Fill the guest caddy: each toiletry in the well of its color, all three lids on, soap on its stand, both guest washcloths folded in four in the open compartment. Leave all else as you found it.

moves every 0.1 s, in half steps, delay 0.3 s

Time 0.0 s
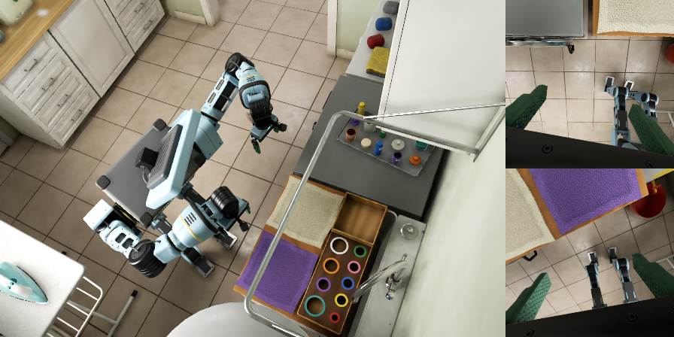C561 R429846377500600499438499422110e365804336 L457848466499600500437500422110e435812537

hold
R494498497500498498500
R485496490498496496500
R470494482497492494500
R459490475497486490500
R447486468496482485500
R434482460496480483500
R425480455494478481500e411496437
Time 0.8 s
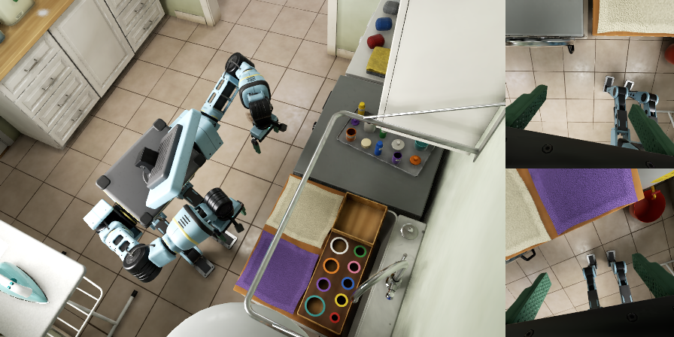C561 R426845375503600498440500420110e362803332 L457848466499600500437500422110e435812537

R419480454494474479500e400500438
R417480454494474479500e396510442
R419480453492476481500e395518448
R417480452492474481500e391528453
R417478452494474481500e386534461
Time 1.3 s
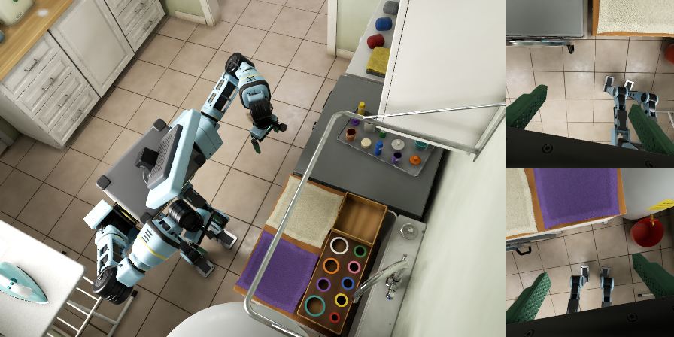C561 R405840363523597496461506408110e340802315 L457848466499600500437500422110e435813537

R417478452494474481500e393552464
R417478454494476481500e395562470
R419482454494476481500
R422482457494476483500
R432482464494480485500
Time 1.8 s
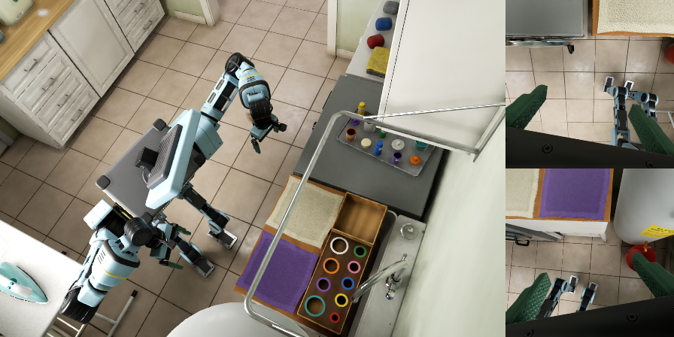C561 R382834350542591499486505401110e310811302 L457848466499600500437500422110e435812537

R443486469495484487500
R458490477497488492500
R472492485499490494500
R485496490498494496500
R494498497
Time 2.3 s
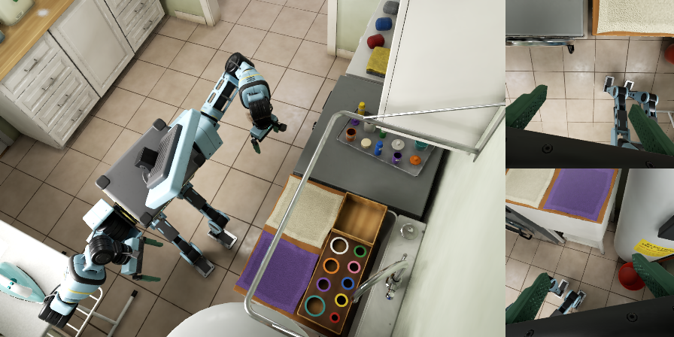C561 R364830340555583504506501400110e282826301 L457848466499600500437500422110e435812537

hold
R500500500
hold
B503502499
B512506497
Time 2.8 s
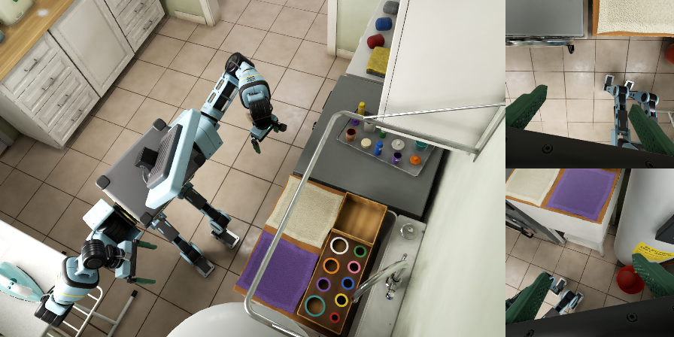C561 R361829339557582505509500400110e276829303 L457848466499600500437500422110e435812537

B523513495
B534519493
B543524491
B550527489
B553529488
B554530488
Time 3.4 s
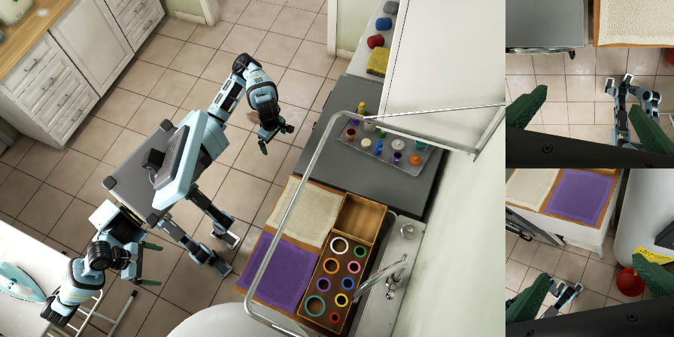C561 R369829336558582504508500400110e284829302 L467848462500600500436500423110e446812534

B553530488
B550528489
B543524491
B535519492
B525513494
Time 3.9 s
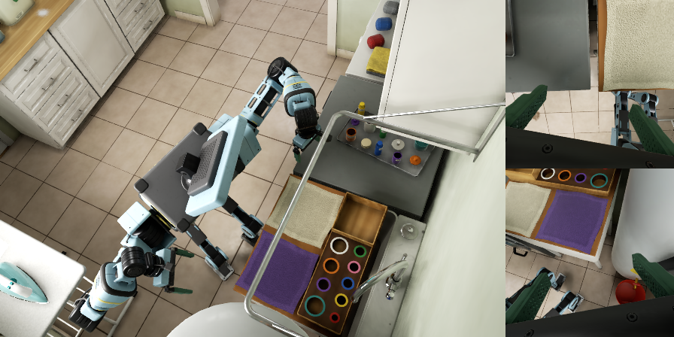C561 R398829329557582502503500400110e310829298 L501849450499600500433500426110e482812523

B513507497
hold
hold
hold
hold
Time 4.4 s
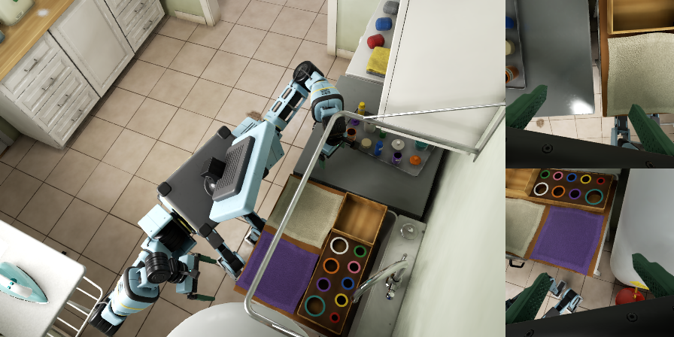C561 R415829323557582501501500400110e326829296 L521849442499600501431500428110e504812515

hold
hold
hold
L503502510498496498500
L510508521498494496494e494524519
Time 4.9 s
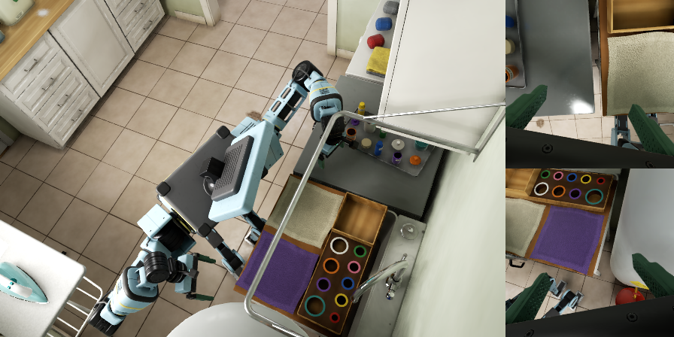C561 R414829324557582500501500400110e325829296 L520849443499600500431500428110e503812515

L514512534497490494500e489534527
L516512540497488492492e486544533
L515514542497488492500e478538534
L517514542497486490500e460512536
L517512542497486490500e448492536
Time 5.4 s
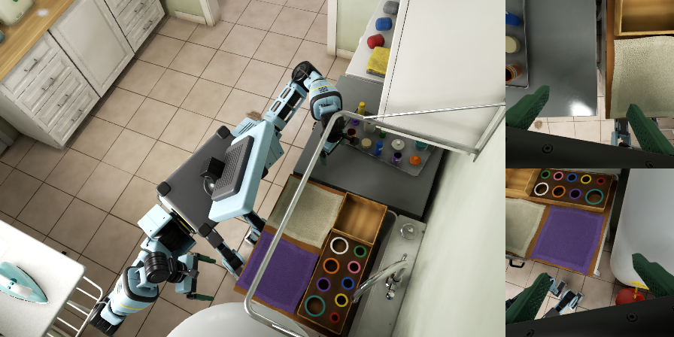C561 R414829324557582501501500400110e325829296 L522850447503600499434501425104e502818519

L518516550497484490493
L527522567496480485500
L531526582494476483494
L532526588494474483500
L534526588494474481493
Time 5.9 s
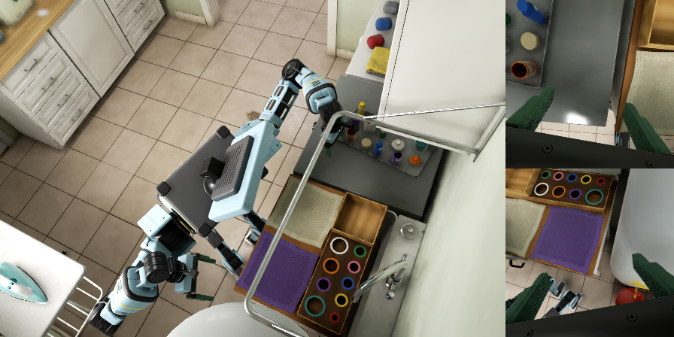C561 R414829324558582501501500400110e325829296 L527854459512599496445504417091e491821529

L534526586494474481500
L532526586492474483493
L532526588492474481500e438522515
L532526586494474481493e446524512
L533526584494474481500e453522509
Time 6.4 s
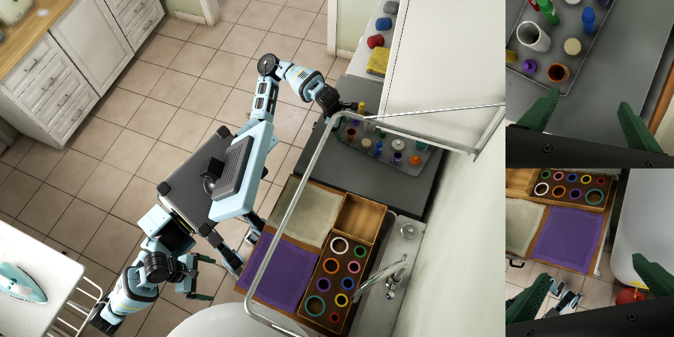C561 R414829324557582501501500400110e325829296 L536861482529595495467505406078e465820538

L533528582494474483495e463520506
L533530580496476483500e473520505
L536534575498478486500e483524506
L536540571499482488500
L533542562501486490496
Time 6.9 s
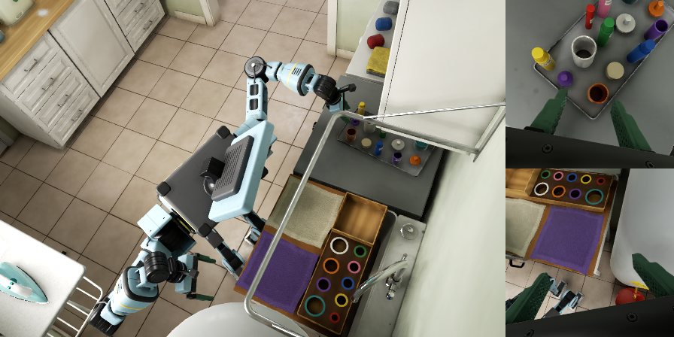C561 R414829324557582501501500400110e326829296 L545869506546589498492501400059e451826541

L529536550501490492500
L524528537501492494500
L517520526500494496500
L510514517500496496500
hold
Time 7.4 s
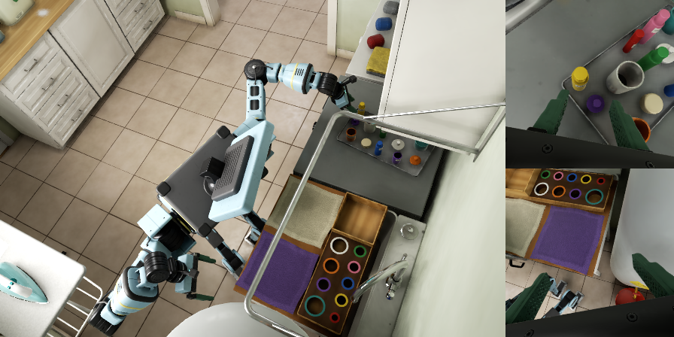C561 R414829324557582500501500400110e326829296 L554879524555583504508500400055e450831542

hold
hold
L500500500
hold
L504506500
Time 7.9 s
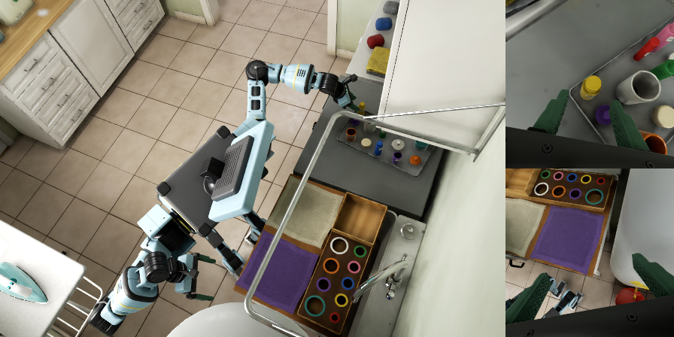C561 R414829324557582500501500400110e326829296 L556882528557582506511500401055e450832543

L510512501
L518522500
L524530501
L526532501
L526532501e524516501
L520526502
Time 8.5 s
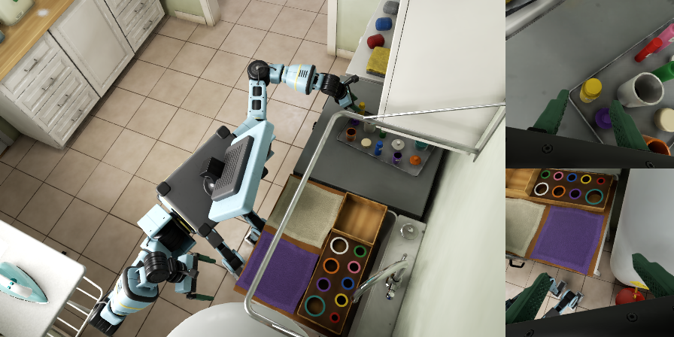C561 R414829324557582500501500400110e326829296 L559885528557582506511500401055e453833543

L514518502
L508510501
hold
hold
L500500500500500500496
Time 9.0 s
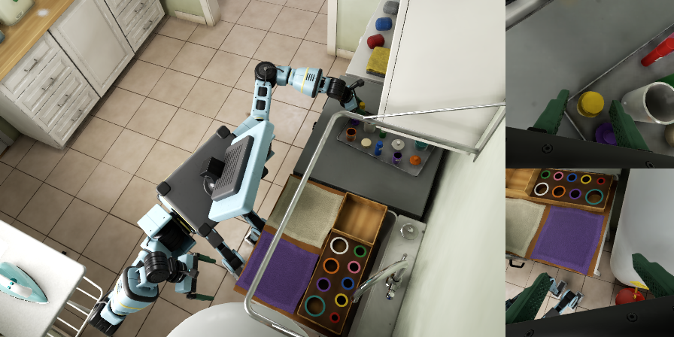C561 R414829324557582500501500400110e325829296 L565893528557582506511500401055e459836543

hold
L500500500500500500496
L500500500500500500496
L500500500500500500496
L500500500500500500496
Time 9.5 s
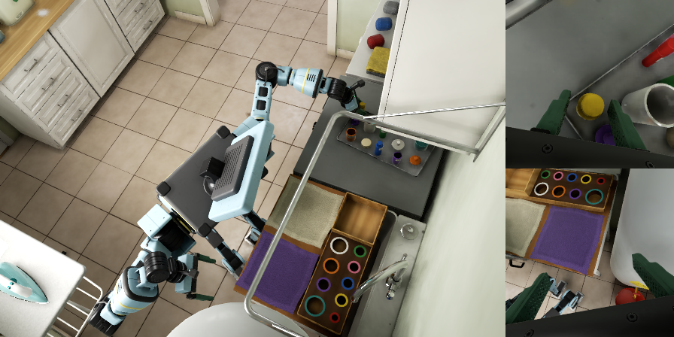C561 R414829324557582500501500400110e325829296 L565893528557582506511500401051e460836543

L500500500500500500496
L500500500500500500496
L500500500500500500496
L500500500500500500496
L500500500500500500496
